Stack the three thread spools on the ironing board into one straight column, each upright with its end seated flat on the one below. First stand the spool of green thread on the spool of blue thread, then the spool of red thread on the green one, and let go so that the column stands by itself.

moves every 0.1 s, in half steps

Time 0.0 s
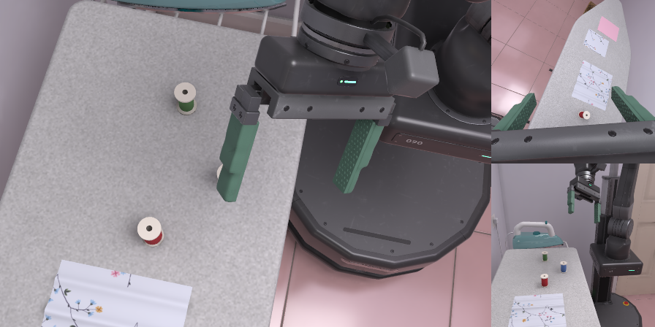C570 R517621286478575438411458481110e609556365

R500500500500500500495
R493508508501506498500
R482522519501514494487
R470538531500522488500
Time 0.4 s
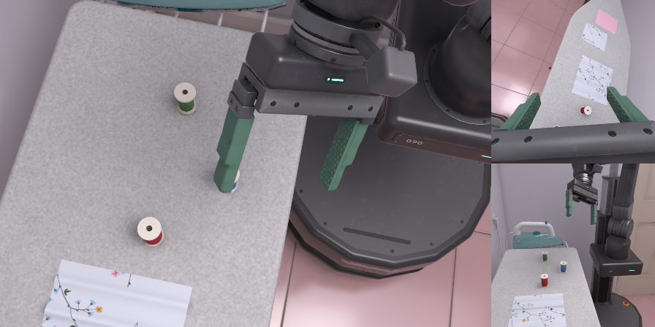C570 R514624289477576440409462487097e609556365

R459550541499530486492
R457554549502534485500
R460552555502534485492
R465552558500534484500
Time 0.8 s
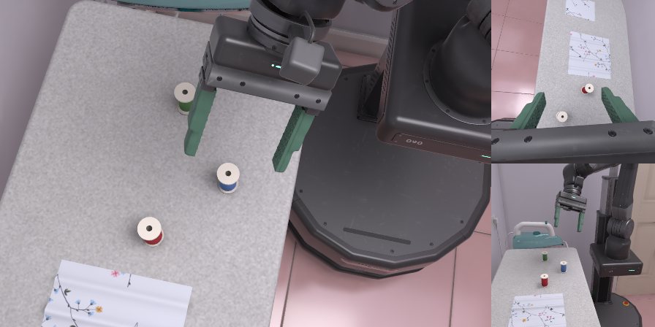C570 R504636300472580447404473510081e604555361

R467552559500534484493
R470552561502534485500
R474550564501536487492
R478550564501536487500
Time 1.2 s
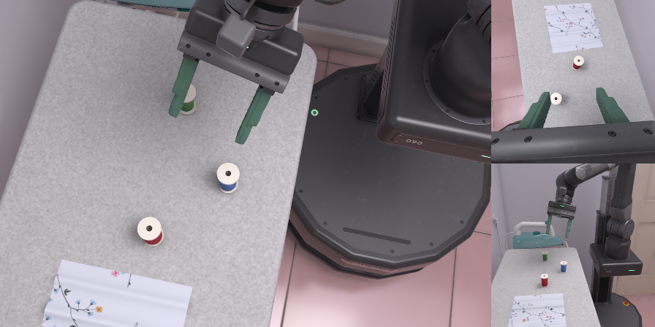C570 R498648314468583454408484536066e598556359

R482550566501534487492
R484550565499534486500
R486552566499536486500
R488554563500534488500
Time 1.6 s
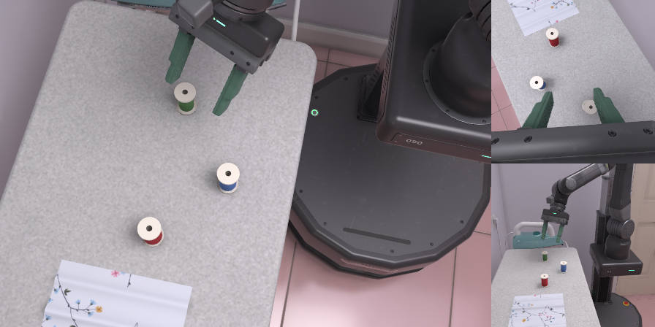C570 R494659328467587462419495559058e592556358

R493554559500532488500
R495548548501528491500
R496542537500522493500
R498528522500514496500
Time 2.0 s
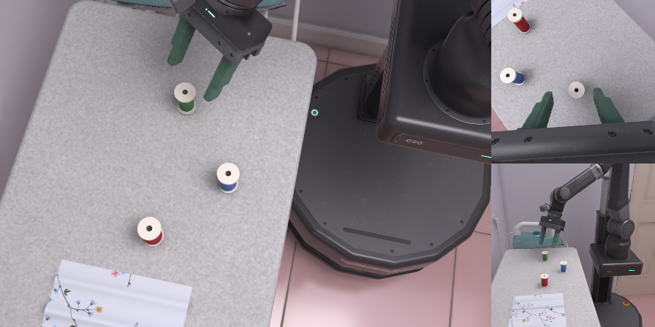C570 R492669338466589468432500573058e585557357

hold
R502500501
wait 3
R503498499
R504498498
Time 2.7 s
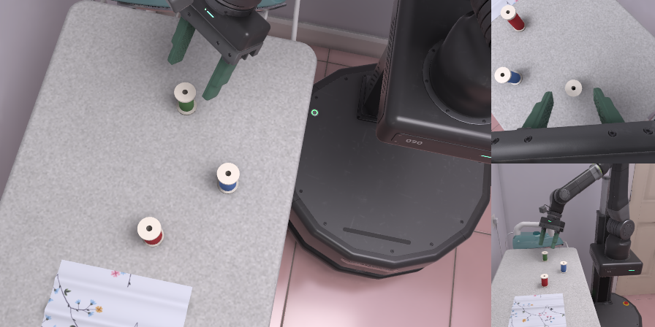C570 R492670339466589469433500574058e583558357

R504498498
hold
hold
R492524493500500500497
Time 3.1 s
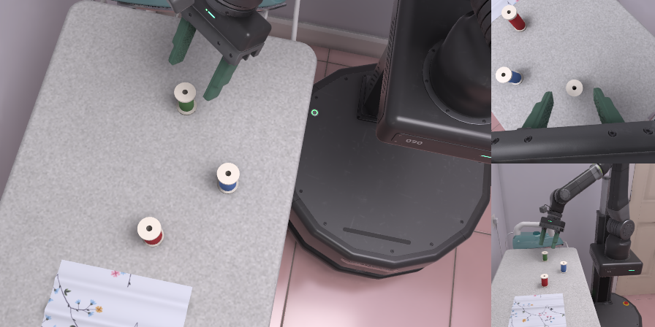C570 R492670338466589469432500574058e584557357

R482548487500500500493
R480556483
R482548483500500500492
R488536486
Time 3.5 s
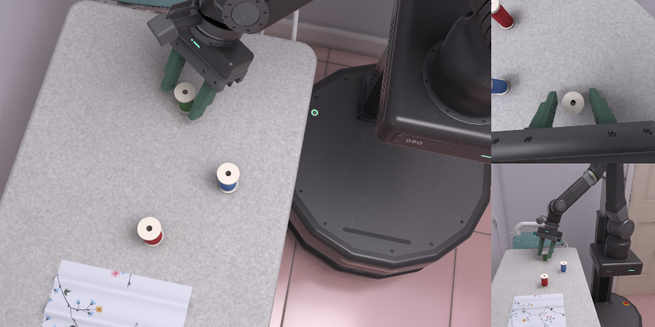C570 R488682335466589469432500574046e572561354

R493522491
R498510496
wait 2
R502498501500500500470
hold
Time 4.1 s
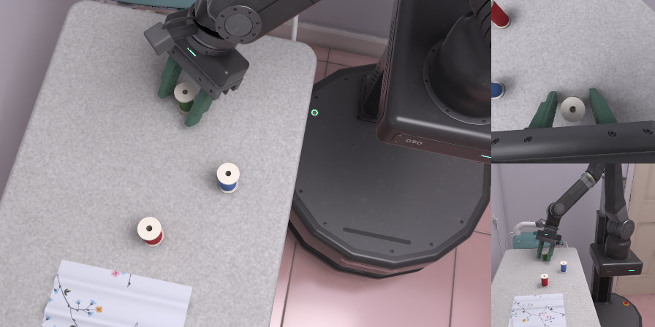C570 R487684334466589469432500574046e569562353

hold
hold
hold
hold
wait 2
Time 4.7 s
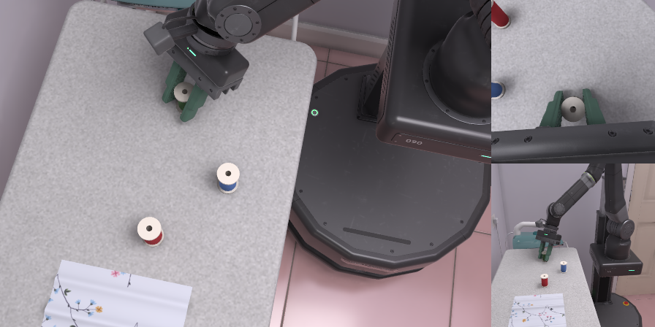C570 R487684334466589469432500574027e569562353

hold
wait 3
R506478494499498502500
R509456485499494502500
R519444467500492500500
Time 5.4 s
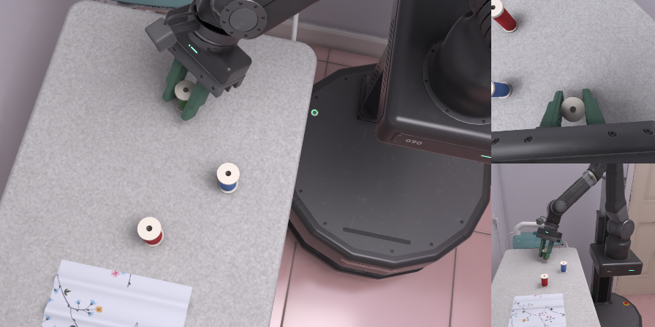C570 R488679333466589468431500572027e573560353

R527446451500490500500
R533454436500488500500
R539466427500488500500
R541478424500488500500
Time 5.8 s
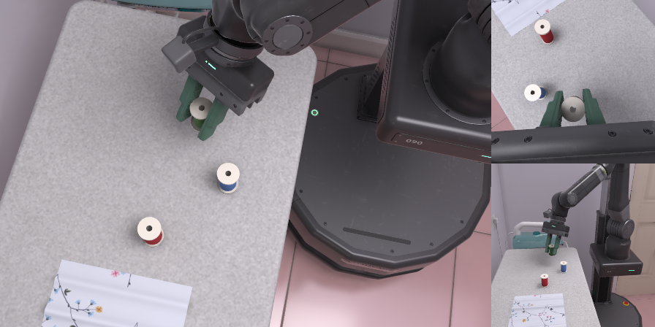C570 R494670320469589466425500567027e583558353

R541488427500490500500
R535498437498492499500
R527504451498492499500
R515504474
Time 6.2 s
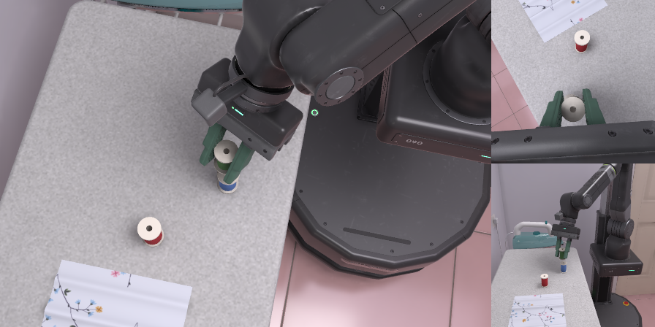C570 R502669306472589464421500561027e586557350

hold
hold
hold
R500510500
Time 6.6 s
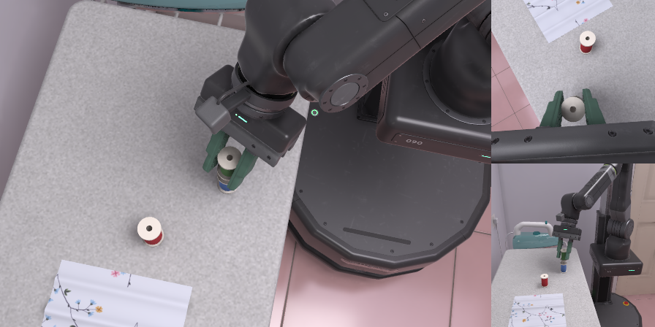C570 R502669305472589463421500561027e586557350

R500522500
R500520500
R502512501
hold
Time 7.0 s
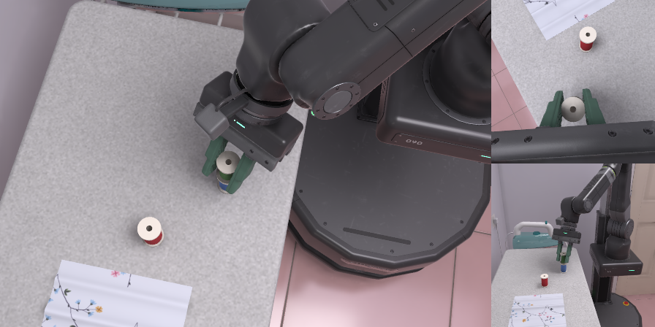C570 R502673305472589463421500561027e584558349

R503500499
hold
hold
R502498501500500500531
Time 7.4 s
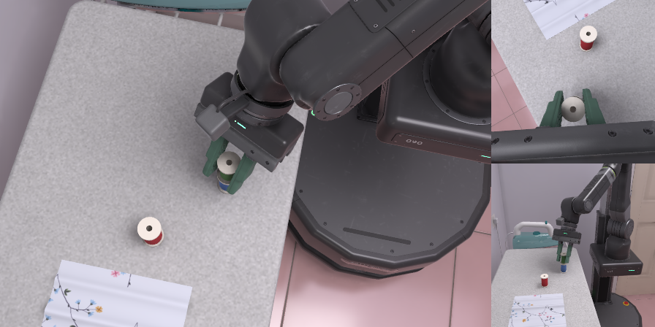C570 R502673305472589463421500561027e584558349

hold
hold
R501500498
hold
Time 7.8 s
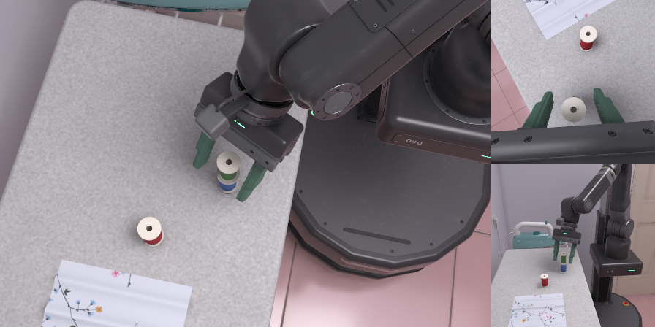C570 R502673305472589463421500561058e584558349

hold
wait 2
R500474500
R493450496499498502500
R467452481499496502500
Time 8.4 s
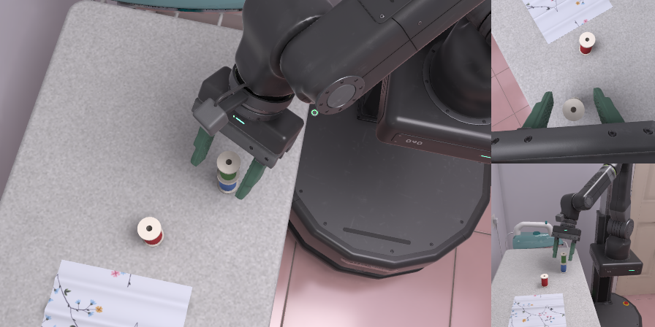C570 R501668305472589463420500560058e586557350

R439470461499496502500
R427496454499496502500
R434516458
R449528468499498502500
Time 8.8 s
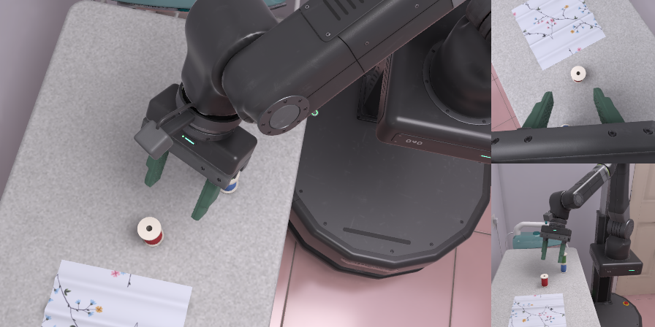C570 R487666296473588462419500558058e575561344

R469530477
R487518490499498502500
R499504497
hold
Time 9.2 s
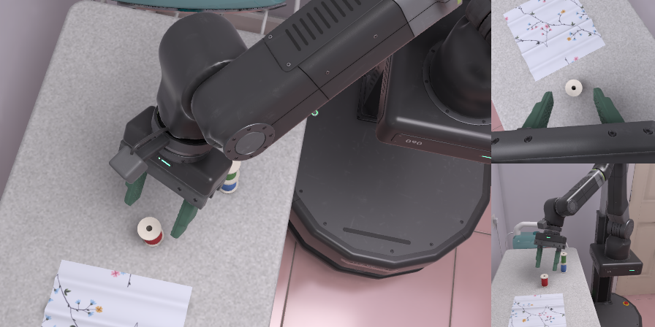C570 R483670293473588461418500557058e570563340

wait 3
R502498501
hold
R502498501
hold
hold
R493522491500500500497
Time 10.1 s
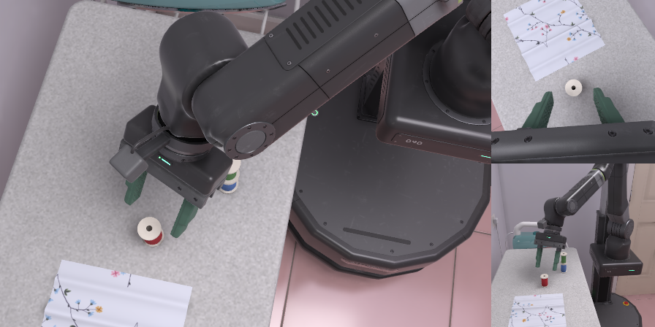C570 R482670293472588461418500557058e570563340

R487544483500500500493
R486552477
R487546478500500500488
R490534485
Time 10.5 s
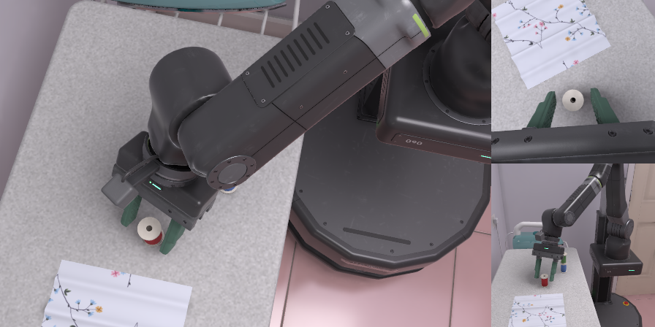C570 R479681288473588461418500557046e562568335

R493522491
R499510497
hold
hold
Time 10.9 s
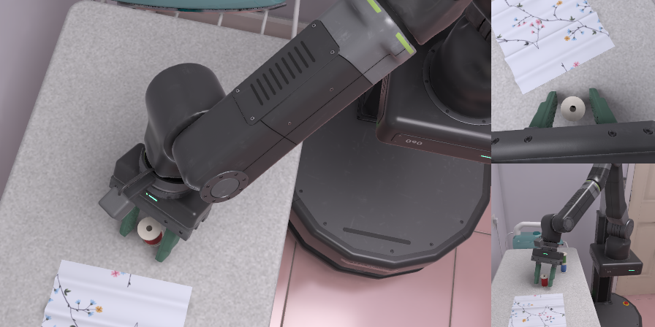C570 R478684287473588461418500557046e559569333

R502498501500500500470
hold
hold
hold
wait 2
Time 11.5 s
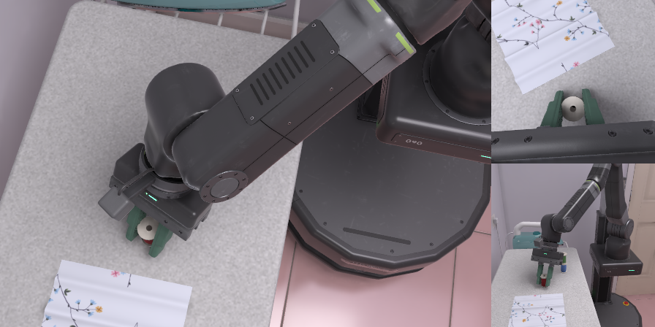C570 R478684287473588461418500557025e559569333

hold
hold
R503474502
R509446505
R521424515
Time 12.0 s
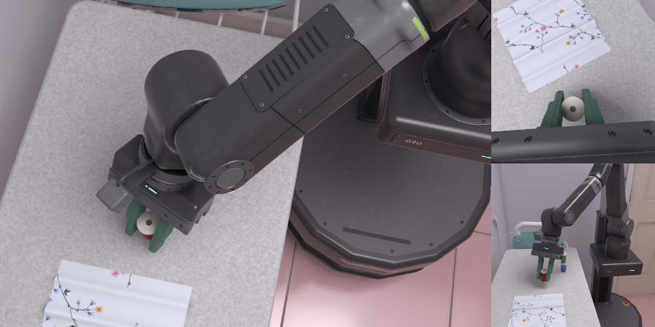C570 R479676288473588461418500557025e563567335

R533418522
R547422535
R559434542
R566450549
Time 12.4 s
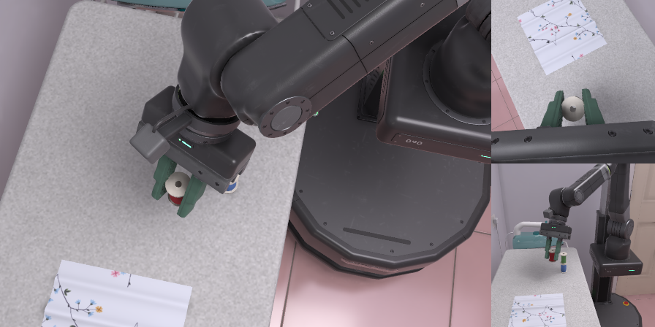C570 R490661296472588461418500557025e578560345

R570466551
R564484545
R551498535
R528502519
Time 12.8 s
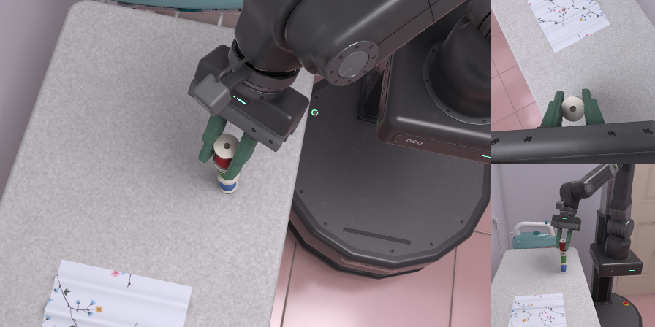C570 R502658305473588461418500557025e592556354

hold
hold
hold
hold
hold
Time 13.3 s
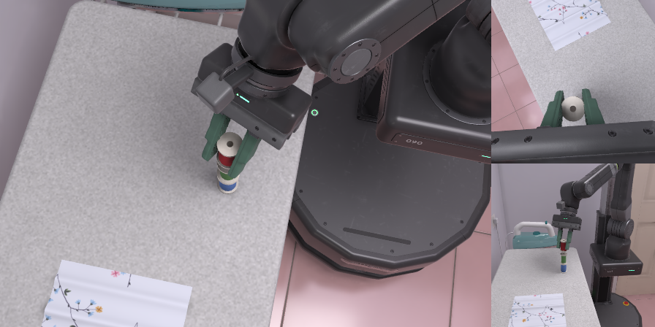C570 R502658305473588461418500557025e592556354

R502510501
R502522501
R502520501
R502510501
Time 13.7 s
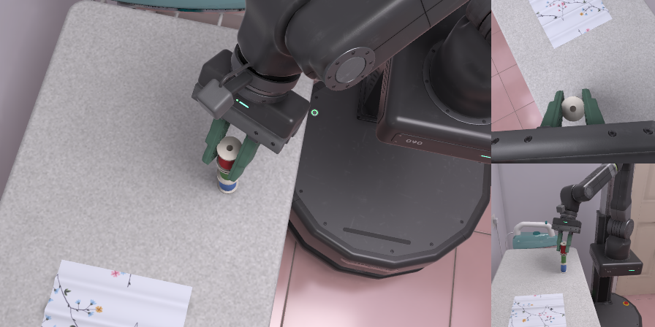C570 R502661305473588461418500557025e591557353

R502504501
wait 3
R502500501500500500532
hold
hold
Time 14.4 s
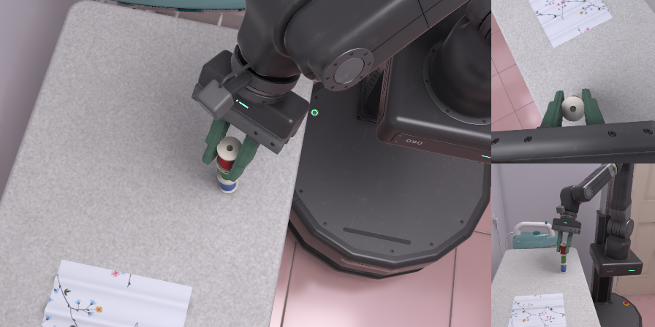C570 R502662305473588461418500557025e590557353

hold
hold
hold
R503486502
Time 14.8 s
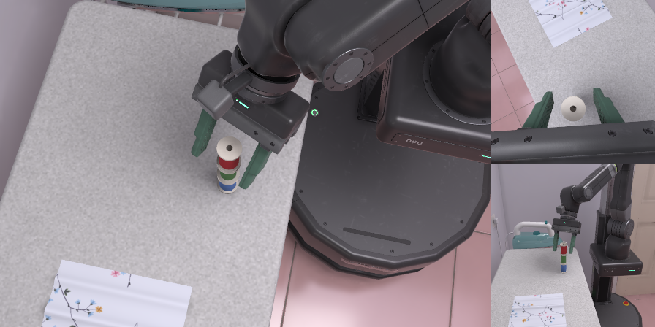C570 R502662305473588461418500557057e590557353

R508464507
R515442518
R520426526
R524420530
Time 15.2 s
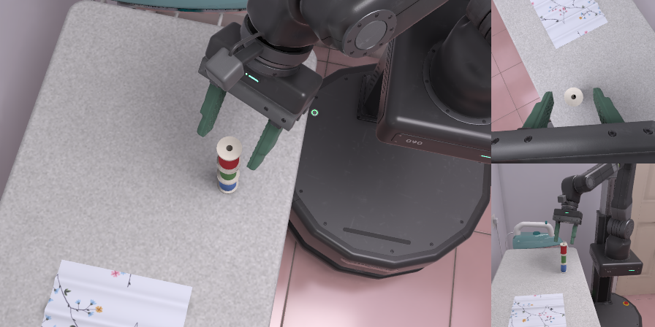C570 R505650309473588461418500557057e599556358

R526426534
R524440533
R520454528
R515472518500500500500
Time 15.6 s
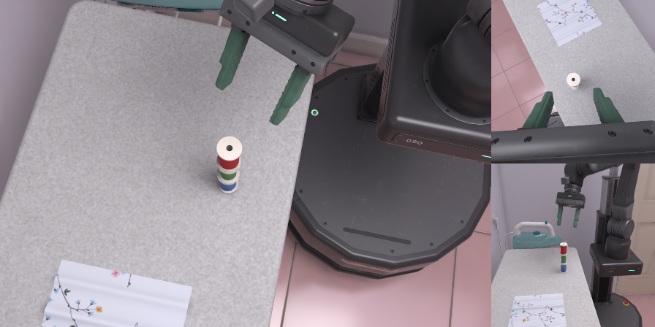C570 R510637316473588461418500557057e610556364

R508488507
hold
hold
hold
